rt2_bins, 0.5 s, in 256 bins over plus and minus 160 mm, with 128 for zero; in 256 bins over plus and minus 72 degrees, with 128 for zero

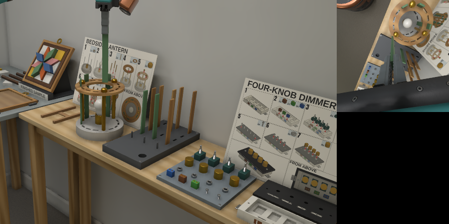R 604 -275 404, 0 -1 -100, 87 50 0, 5. Camera -409 -1043 619, 83 42 -36, 47 -88 7

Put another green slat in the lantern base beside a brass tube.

0 121 142 123 128 128 123 255
